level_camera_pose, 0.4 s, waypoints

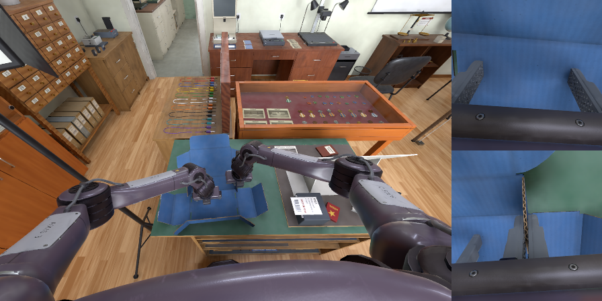R 50 718 381, -5 98 19, 99 3 13, 3. L -86 770 327, -2 98 21, 100 0 9, 99. Base. Camera 786, 0 78 63, 100 0 0
R512680345495598519599503513003 L478692332498598521600500509099 B500500500

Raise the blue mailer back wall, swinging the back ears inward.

R512686335496596527599501513002 L478695332498598521599500510100 B501500500
